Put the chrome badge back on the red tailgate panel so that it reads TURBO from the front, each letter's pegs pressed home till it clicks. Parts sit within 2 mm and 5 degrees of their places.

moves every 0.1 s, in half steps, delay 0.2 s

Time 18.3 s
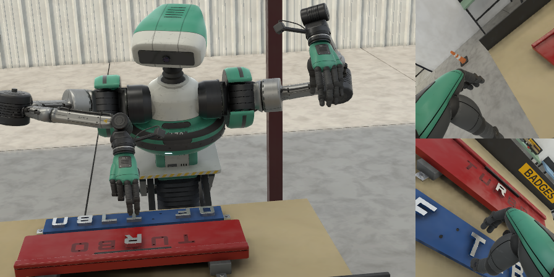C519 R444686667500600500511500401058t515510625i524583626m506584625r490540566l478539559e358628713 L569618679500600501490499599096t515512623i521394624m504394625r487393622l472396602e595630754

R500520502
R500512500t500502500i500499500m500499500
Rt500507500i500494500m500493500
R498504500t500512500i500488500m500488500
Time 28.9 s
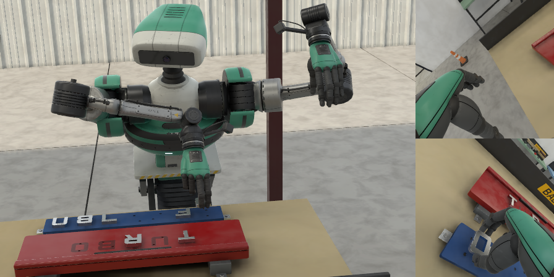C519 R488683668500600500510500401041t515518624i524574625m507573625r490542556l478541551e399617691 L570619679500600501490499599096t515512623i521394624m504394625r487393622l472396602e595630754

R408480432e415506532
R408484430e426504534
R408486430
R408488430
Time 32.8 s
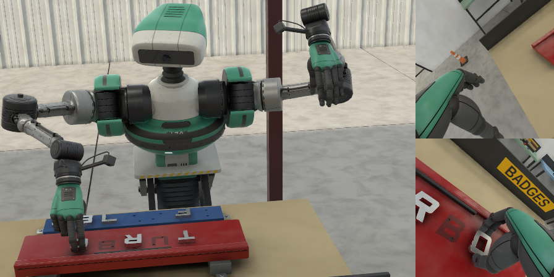C519 R418685614501600501511501401041t515518624i524574625m507573625r490542556l478541551e364630707 L569618679500600501490499599096t515512623i521394624m504394625r487393622l472396602e596630755

R500498500t500499500i500501500r500499500
Rt500499500i500502500m500502500
Rt500498500i500502500m500502500
R500494500t500495500i500505500m500506500r500500501l500499501
R500488500i500505500m500506500r500498503l500499503
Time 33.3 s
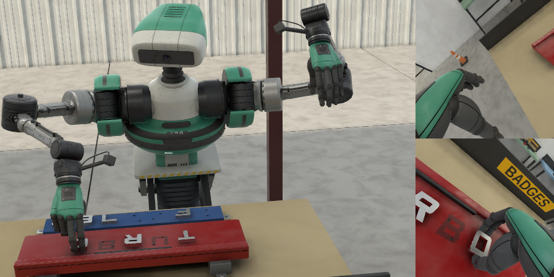C519 R418684614501600501511501401046t515515624i524576625m507576625r490542556l478541551e364630707 L569618679500600501490499599096t515512623i521394624m504394625r487393622l472396602e596630755

R500476500t500498500i500504500r500499506l501498506
R499470504t500499500l501499505
R500472512t500499500i500502500m500502500r500500503
R498478527i500502500r500500502l500500502
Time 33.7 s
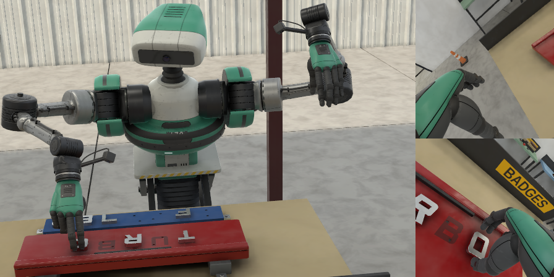C519 R418681613501600501511500401055t515511624i524581625m507582625r490540561l479539555e364629707 L569618679500600501490499599096t515512623i521394624m504394625r487393622l472396602e596630755

R495484549r500500502
R491488570r500500502l500500502
R489494586r500500502e455504556 Le500502500
R490498594r500500502
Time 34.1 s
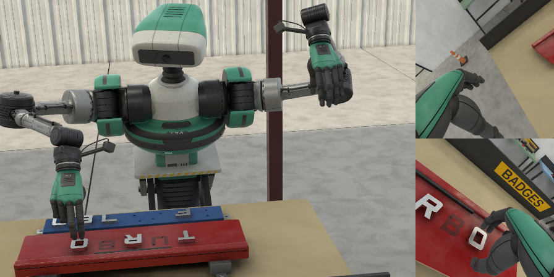C519 R417677623501600500511500401058t515511624i524583625m507583625r490540564l478539558e358629713 L570619679500600501490499599096t515512623i521394624m504394625r487393622l472396602e596630755

R491504598l501500501
R489508600502500502500
R489514598
R489518596
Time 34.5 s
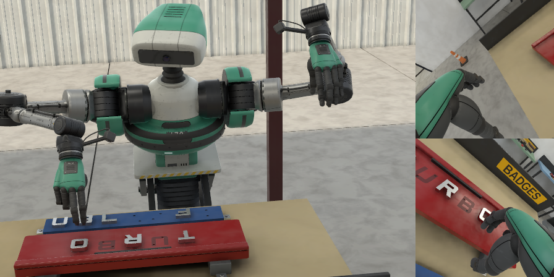C519 R415677639501600500510500401058t515510624i524583625m507583625r490540566l479539559e351631723 L570618679500600501490499599096t515512623i521394624m504394625r487393622l472396602e595630754

R492524588
R492530576
R495532553
R496530531
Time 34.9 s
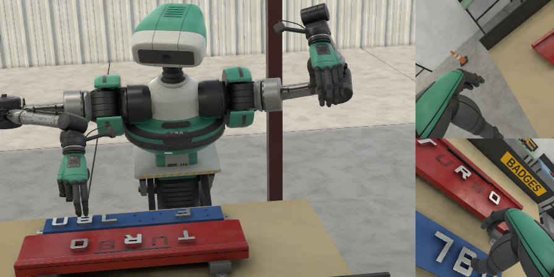C519 R413681658500600500510500401058t515510624i524583625m507583625r490540566l479539560e345638736 L569618679500600501490499599096t515512623i521394624m504394625r487393622l472396602e595630754

R498518512
hold
R500500500
hold
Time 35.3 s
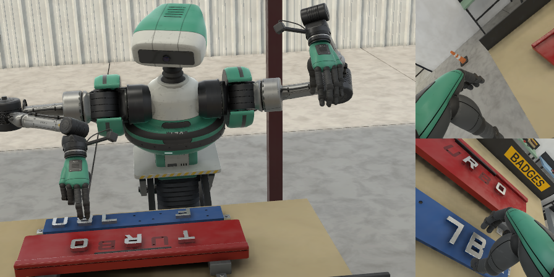C519 R412686664500600501511501401058t515510624i524583625m507583625r490540566l479539560e343641743 L569618679500600501490499599096t515512623i521394624m504394625r487393622l472396602e596630754

R500502500
R502512500
R502522500
R502526500
R500522502
R500516500
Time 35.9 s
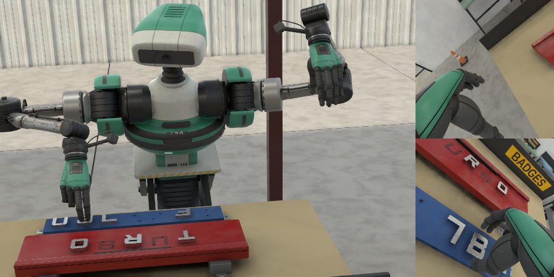C519 R412689664500600501511501401058t515510624i524583625m507583625r490540566l479539560e343641743 L569618679500600501490499599096t515512623i521394624m504394625r487393622l472396602e595630754

R500510500t500503500i500497500m499497500
R500506500t500508500i500491500m499492500
Rt500512500i500488500m500488500
Rt500511500i500488500m500488500
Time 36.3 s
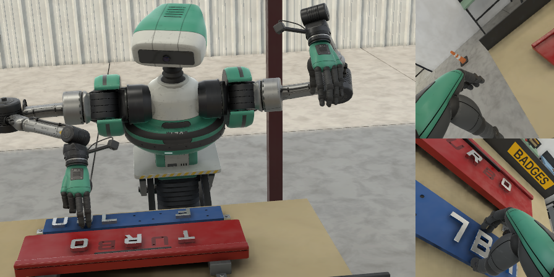C519 R412692664500600501511501401055t515512624i524581625m506582625r490540566l479539560e343642743 L569618679500600501490499599096t515512623i521394624m504394625r487393622l472396602e595630754

R498502500t500503500i500498500m500491500
Rt500507498i499496499m500497498r500500499l500500499
Rt501517496i499493498m500494497r500500497l500500497
Rt501524494i499489497m500491496
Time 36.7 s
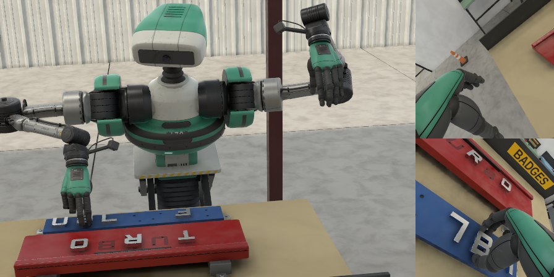C519 R412692664500600500511500401043t515516625i524574626m506574626r490540566l479539560e343642743 L570618679500600501490499599096t515512623i521394624m504394625r487393622l472396602e596630754

Ri499489498r500500497l501500497
R500500502t501523495i498487498m499488497r500500497
R500496502l501501498
R500490500r500500497l500500498
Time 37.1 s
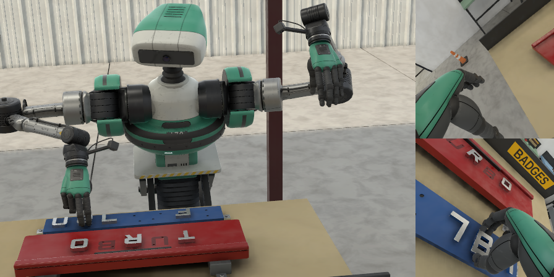C519 R412692664500600501511501401041t515519624i524574625m507575625r490540563l479539556e343642743 L570618679500600501490499599096t515512623i521394624m504394625r487393622l472396602e596630754

R500482500
R500474500i499487497r500501497l500500498
R503468496
R508466485
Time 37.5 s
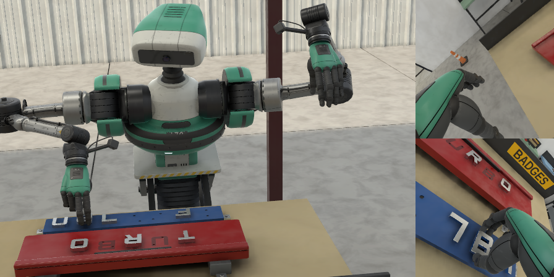C519 R412691664500600501510501401041t515519624i523574626m506574625r490540560l479539554e343641743 L569618679500600501490499599096t515512623i521394624m504394625r487393622l472396602e595630754

R517464463r500501498l500501499
R526462442
R534464423e532454421 Le498500500
R541472412r499501499l500501499e543450415
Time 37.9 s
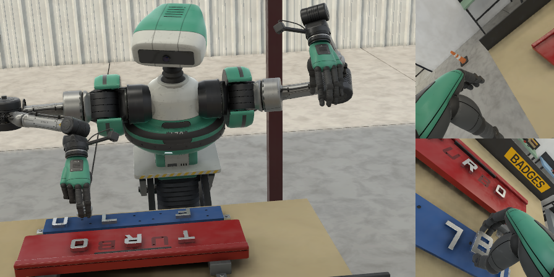C519 R415683659500600501511501401041t515518624i523574625m506574625r490541557l479540552e345637735 L569618680500600501490499599096t515512623i521394624m504394625r487393622l472396602e595630754

R542478408e549454417
R542486408
R542488406
R542494406
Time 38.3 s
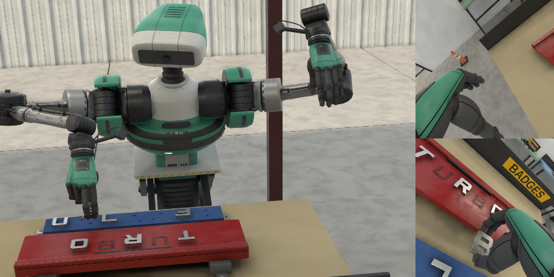C519 R423678641500600501511501401041t515518624i523574625m506574625r490542556l478542551e355628718 L570619679500600501490499599096t515512623i521394624m504394625r487393622l472396602e595630754

R541500412
R536508423e557492446
R526514442e545496462 Le501498508
R515518462
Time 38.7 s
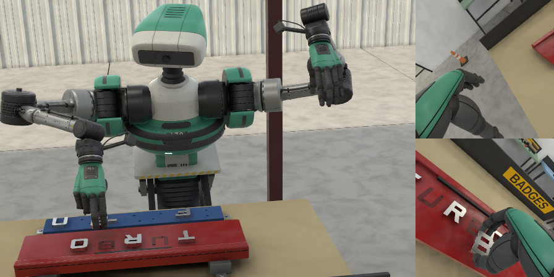C519 R431677623500600502511502401041t515518624i523574625m506574625r490542556l478542551e367626704 L569618679500600501490499599096t515512623i521394624m504394625r487393622l472396602e595630754

R506514483
hold
hold
hold
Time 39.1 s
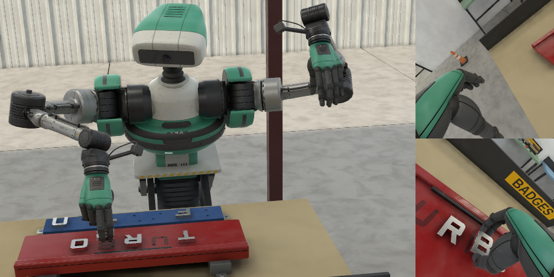C519 R434680616500600501511501401041t515518624i523574625m506574625r490542556l478542551e371626701 L570618679500600501490499599096t515512623i521394624m504394625r487393622l472396602e596630755

R500506500
R502512498500502498500
R502516498
R500512498
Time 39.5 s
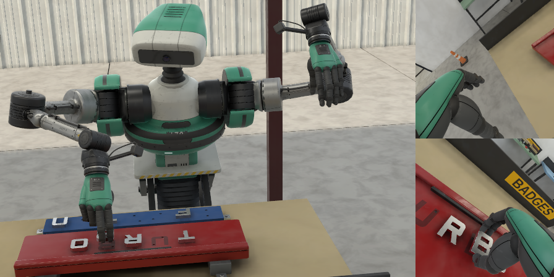C519 R434681616500600501510501401041t515518624i523574625m506574625r490542556l478542551e371626701 L570618679500600501490499599096t515512623i521394624m504394625r487393622l472396602e596630755

R500510500
R500510502
R500510502
R498510500
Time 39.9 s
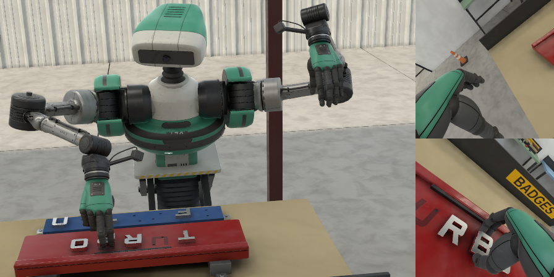C519 R434683615501600501510501400041t515518624i523574625m506574625r490542556l478542551e371627701 L569618679500600501490499599096t515512623i521394624m504394625r487393622l472396602e596630755

hold
hold
hold
Rt501517497i500491499m500492498r500501500
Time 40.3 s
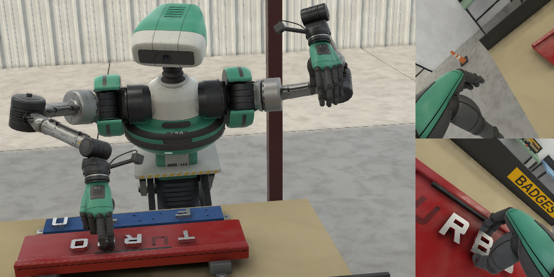C519 R434685615501600501510501400041t515518624i523574625m506574625r490542556l478542551e371628700 L570618679500600501490499599096t515512623i521394624m504394625r487393622l472396602e596630755

R500498500t500506499i500497499m500497499r500501500
Rt500499500i500501500m500501500r500499500
Rt500499500m500501500r500499500
Rt500499500i500502500m500502500
Rt500498500i500502500m500502500
R500492500t500495500i500506500m500505500r500500501l500499501
R500486500m500505500r500498503
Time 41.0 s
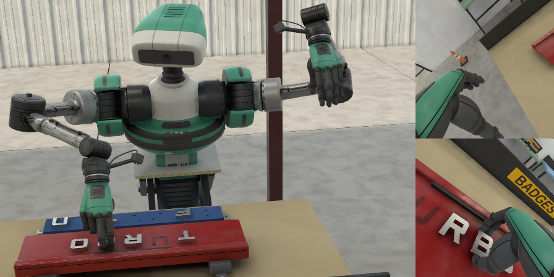C519 R434685615501600501510501400046t515515624i524576625m506577625r490542556l478542551e371628700 L569618679500600501490499599096t515512623i521394624m504394625r487393622l472396602e596630755

R500476502t500497500r500499506l501498505
R499472504502502500500t500502500i500499500m500499500l501499504
R491472511502512500500r500500503
R479478523500524500500r500500502l501499503
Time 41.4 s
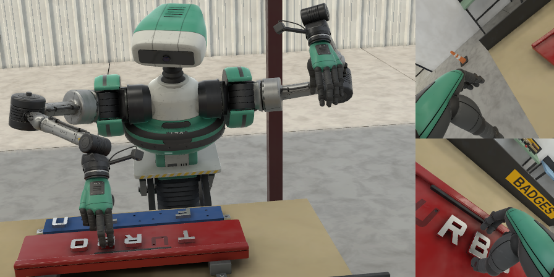C519 R434681616501600501509501400054t515512624i524581625m506581625r490540561l479539555e371627701 L569618679500600501490499599096t515512623i521394624m504394625r487393622l472396602e596630755

R462484546500542500500r500500502e475482526 Le500502500
R446490566500558500500r500500502
R434494580500572500500r500500502l500500502
R427500587502580502500r500500502
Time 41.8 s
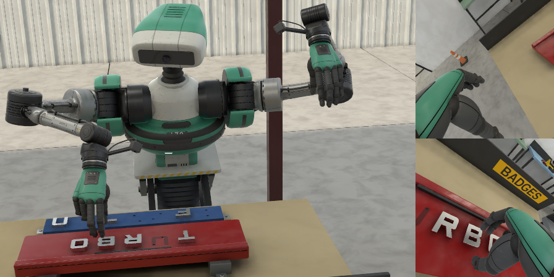C519 R427677624502600500482501402051t515514624i524580625m506579625r490540564l479538558e367624706 L570619679500600501490499599096t515512623i521394624m504394625r487393622l472396602e596630755

R425504591502582502500e474496530
R425508591502584502500e475500528
R423512591502584502500e475504528
R425518589504582501500e479512523
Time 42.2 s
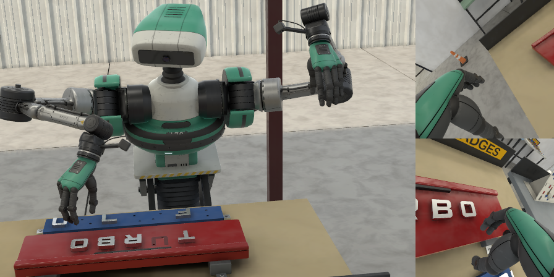C519 R414677639501600499438500422051t515514624i524580625m506579625r490540566l479539559e361624711 L569618679500600501490499599096t515512623i521394624m504394625r487393622l472396602e595630755

R430522582504578499500e479516523
R439530571504570499500e481518521
R456532550504554501500
R474532532504538501500
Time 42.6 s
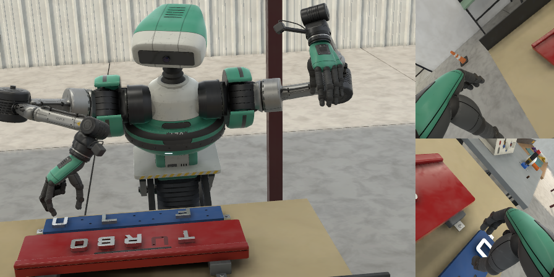C519 R398682658501600499404501472051t515514624i524580625m506579625r490540566l479539559e355627718 L569618679500600501490499599096t515512623i521394624m504394625r487393622l472396602e596630755

R490522513502520502500
hold
R500500500
hold
